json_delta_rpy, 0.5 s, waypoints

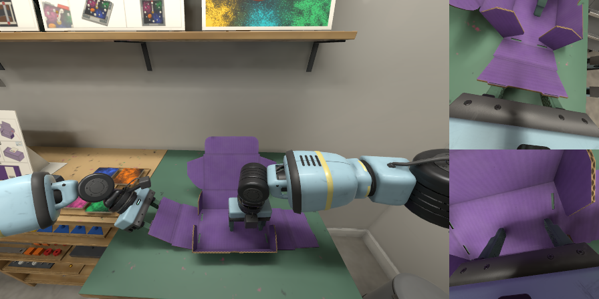R 482 -53 15, 7 0 -100, 7 -100 0, 80. L 475 199 36, 4 -65 -76, -100 -5 -1, 60. Base. Head 2 34. Camera 210 4 486, 83 3 -56, 4 -100 0

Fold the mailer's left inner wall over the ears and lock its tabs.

{"right": {"position": {"x": -2.5, "y": -13.2, "z": 71.1}, "rotation": {"roll": 0.5, "pitch": 1.7, "yaw": 14.0}, "grip": 0.72}, "left": {"position": {"x": 0.8, "y": 18.4, "z": -14.7}, "rotation": {"roll": -0.4, "pitch": 0.0, "yaw": 0.3}}, "base": {"forward": 0.7, "left": 0.0, "turn_left": 0.0}, "head": {"pan": -0.1, "tilt": 0.0}}
